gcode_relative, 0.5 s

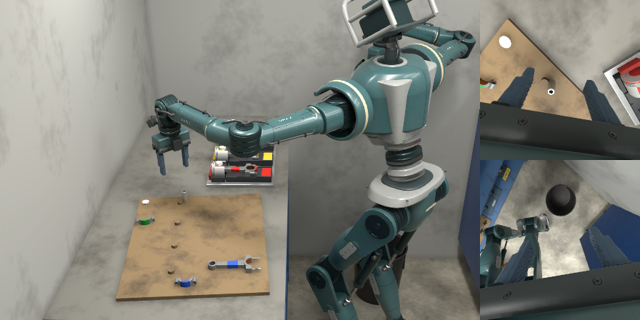R 292 -370 183, 0 -1 -100, 0 -100 1, 80. L 440 550 113, 0 -1 -100, -17 -99 1, 71. Base. Camera -884 1530 1025, 63 -61 -48, -71 -71 -4

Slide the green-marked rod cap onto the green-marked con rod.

T2 G91 G1 X-43.9 Y128.1 Z-7.3 A0.2 B-0.2 C-18.7 S71.3
